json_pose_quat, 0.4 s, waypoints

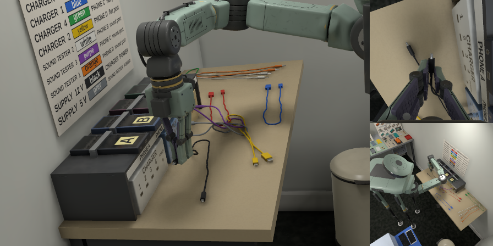R 339 479 893, 0 0 -100, 87 48 0, 9. Base. Camera -564 892 1360, 83 -40 -38, -49 -86 -17
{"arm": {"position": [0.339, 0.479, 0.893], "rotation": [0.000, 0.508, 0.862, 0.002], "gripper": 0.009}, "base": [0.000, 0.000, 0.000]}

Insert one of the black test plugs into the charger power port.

{"arm": {"position": [0.385, 0.447, 0.942], "rotation": [0.000, 0.744, 0.668, 0.000], "gripper": 0.000}}
